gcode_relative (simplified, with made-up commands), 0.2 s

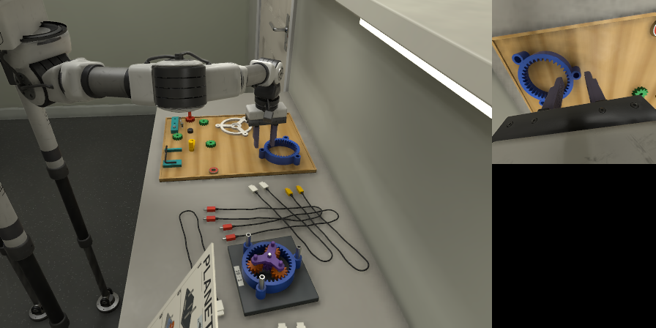R 760 90 63, 0 -1 -100, -99 -11 0, 39. Base. Camera 587 -802 641, 11 80 -59, 99 -12 2

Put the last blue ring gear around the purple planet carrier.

G91 G1 X0.3 Y1.3 Z-1.3
